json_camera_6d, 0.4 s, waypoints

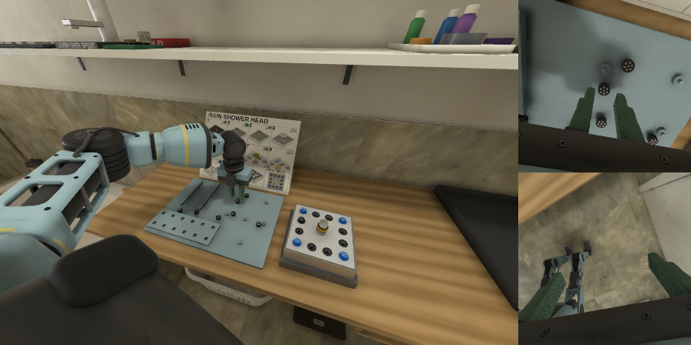R 448 224 38, 0 81 59, 85 31 -43, 110. L -82 83 674, 0 81 58, 96 17 -24, 26. Base. Head 32 36. Camera 519, 0 -81 -59
{"right": {"position": [0.448, 0.224, 0.038], "rotation": [0.530, -0.497, 0.687, 0.848, 0.311, -0.429], "gripper": 0.110}, "left": {"position": [-0.082, 0.083, 0.674], "rotation": [0.290, -0.560, 0.776, 0.957, 0.168, -0.236], "gripper": 0.026}, "base": [0.000, 0.000, 0.000], "head": [0.559, 0.627]}

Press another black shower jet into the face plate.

{"right": {"position": [0.448, 0.224, 0.038], "rotation": [0.530, -0.497, 0.687, 0.848, 0.311, -0.429], "gripper": 0.110}, "left": {"position": [-0.083, 0.104, 0.689], "rotation": [0.290, -0.560, 0.776, 0.957, 0.168, -0.237], "gripper": 0.026}, "base": [0.000, 0.000, 0.000], "head": [0.559, 0.627]}
